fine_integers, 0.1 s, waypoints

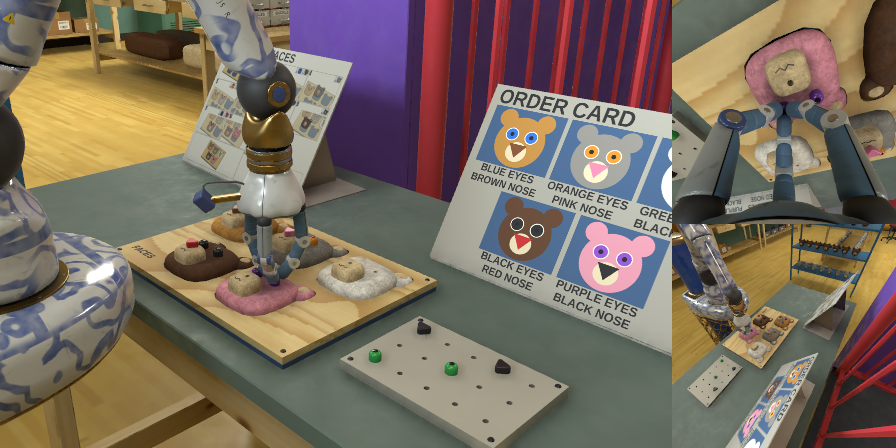R 385 -110 58, 1 -1 -100, 80 60 0, 6, tips 0 -11 146, 10 6 146, -9 5 147. Base. Camera -158 -793 488, 64 66 -38, 72 -69 0
38463,-10987,5758,14045,28010,-72,559,0,-1059,14633,987,568,14645,-895,532,14660,0,0,0

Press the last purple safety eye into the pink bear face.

38500,-10996,4767,14127,28088,-138,49,0,-726,14498,546,331,14463,-434,242,14467,-37,-30,1
